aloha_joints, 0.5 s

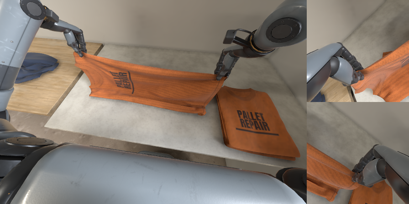R joints 49 83 -20 123 -100 94 -126, 450 -200 210, -14 2 -99, 99 -10 -14, 0, tips 16 36 124, 24 52 125, 6 53 125, -13 48 121. L joints 17 72 12 118 75 -96 23, 510 391 214, -13 1 -99, -99 10 13, 0, tips 16 -35 124, 24 -51 125, 6 -52 126, -13 -48 121. Torso joints 548. Base. Head 8 58. Camera 118 10 489, 53 7 -85, 14 -99 0
[0.297, 1.259, 0.209, 2.062, 1.307, -1.673, 0.403, 0.00, 0.016, -0.035, 0.124, 0.024, -0.051, 0.125, 0.006, -0.052, 0.126, -0.013, -0.048, 0.121, 0.847, 1.446, -0.358, 2.143, -1.745, 1.645, -2.201, 0.00, 0.016, 0.036, 0.124, 0.024, 0.052, 0.125, 0.006, 0.053, 0.125, -0.013, 0.048, 0.121, 0.548, 0.000, 0.000, 0.000, 0.137, 1.010]

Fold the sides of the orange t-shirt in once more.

[0.216, 1.326, 0.352, 2.113, 1.426, -1.737, 0.427, 0.00, 0.023, -0.077, 0.101, 0.022, -0.025, 0.111, 0.006, -0.037, 0.117, -0.012, -0.049, 0.121, 0.847, 1.482, -0.266, 2.191, -1.638, 1.722, -2.174, 0.00, 0.023, 0.079, 0.101, 0.022, 0.025, 0.111, 0.006, 0.039, 0.117, -0.013, 0.049, 0.121, 0.549, 0.000, 0.000, 0.000, 0.137, 1.010]
